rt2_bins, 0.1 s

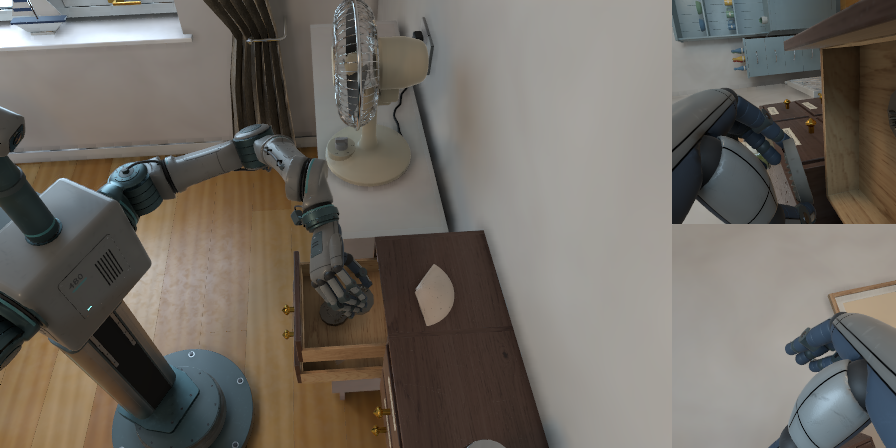R 290 -208 1549, 50 86 -15, 70 -30 64, 93, tips 15 -10 122, 21 103 119, 4 105 123, -13 105 119, -28 101 98. L 658 139 1275, 79 0 -61, -7 99 -9, 47, tips 14 -14 122, 22 -80 123, 4 -73 123, -12 -71 119, -28 -73 108. Camera 835 -261 2050, -29 54 -79, 89 45 -2

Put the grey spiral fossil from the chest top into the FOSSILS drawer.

0 128 128 128 128 128 128 0 128 128 128 128 128 128 128 128 128 128 128 128 128 128 128 130 129 118 128 128 128 132 128 128 128 128 128 128 128 128 128 128 128 128 128 128 128
